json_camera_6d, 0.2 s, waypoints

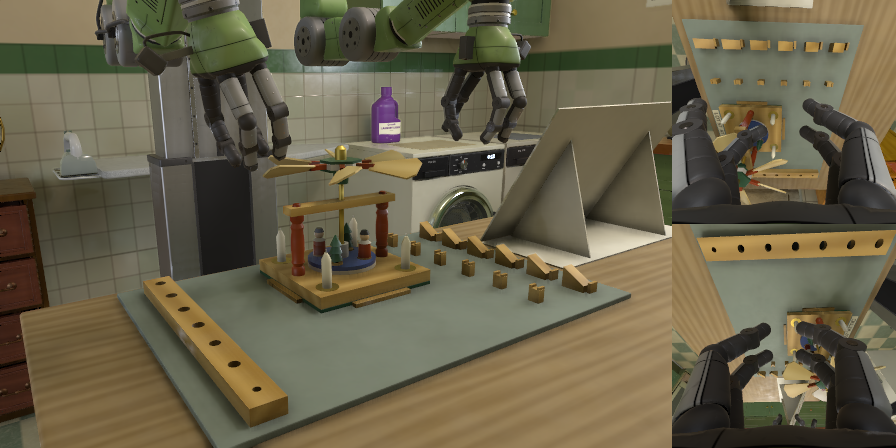R -92 -83 614, 24 90 38, -53 -20 82, 28, tips 18 -22 146, 18 22 146, -18 22 146, -18 -22 146. L 217 -138 809, -2 97 23, 54 20 -82, 102, tips 18 28 146, 18 -90 139, -18 -28 146, -18 28 147. Base. Camera 309, -1 -97 -25
{"right": {"position": [-0.092, -0.083, 0.614], "rotation": [-0.812, 0.395, -0.429, -0.533, -0.205, 0.821], "gripper": 0.028, "thumb": [0.018, -0.022, 0.146], "index": [0.018, 0.022, 0.146], "middle": [-0.018, 0.022, 0.146], "ring": [-0.018, -0.022, 0.146]}, "left": {"position": [0.217, -0.138, 0.809], "rotation": [0.842, -0.112, 0.527, 0.539, 0.204, -0.818], "gripper": 0.102, "thumb": [0.018, 0.028, 0.146], "index": [0.018, -0.090, 0.139], "middle": [-0.018, -0.028, 0.146], "ring": [-0.018, 0.028, 0.147]}, "base": [0.000, 0.000, 0.000]}

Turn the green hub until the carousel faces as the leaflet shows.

{"done": true}
